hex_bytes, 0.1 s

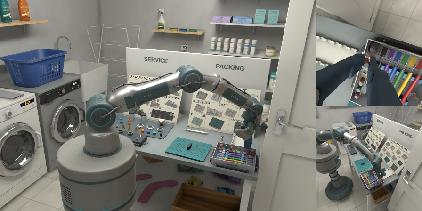R 492 725 1261, 8 98 18, -34 20 -92, 13. Base. Camera 786, 1 37 93, 100 -2 0

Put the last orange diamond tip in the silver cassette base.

80281C83E800800800E37800800800
